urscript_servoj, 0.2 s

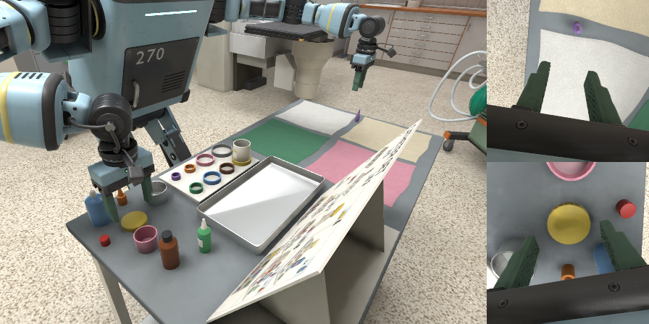R joints 92 72 -89 127 70 -77 58, 364 -327 51, 0 -1 -100, -1 -100 1, 70. L joints 107 69 -86 70 89 -84 1, 514 576 136, 0 0 -100, -1 -100 0, 40. Torso joints 412. Base. Camera 837 -552 472, -51 67 -54, 78 62 3
servoj([1.5970, 1.2579, -1.5609, 2.2170, 1.2180, -1.3474, 1.0146]) # right
rq_move(92) # right
servoj([1.8709, 1.2056, -1.5084, 1.2253, 1.5475, -1.4709, 0.0129]) # left
rq_move(162) # left
set_torso([0.412])
set_base([0.000, 0.000, 0.0000])

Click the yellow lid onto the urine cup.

servoj([1.5910, 1.2359, -1.6214, 2.1802, 1.1745, -1.2912, 1.0208]) # right
servoj([1.8693, 1.2051, -1.5090, 1.2241, 1.5480, -1.4694, 0.0123]) # left
